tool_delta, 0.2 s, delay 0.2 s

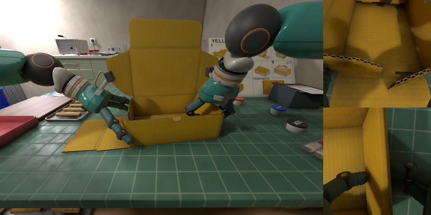R 129 192 323, -5 91 41, 99 -1 13, 24, tips 0 -21 128, 12 19 128, -12 20 129. L -82 190 310, 78 62 10, 13 0 -99, 126, tips 0 92 135, 12 -81 143, -12 -74 146. Base. Head 0 26. Camera 218, 0 43 90, 100 0 0

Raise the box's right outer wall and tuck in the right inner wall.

R500505501500500500481t500510496i500492498m500492498 L499500502500500500500t500494503i500504502m500501501 B500500500 E501500
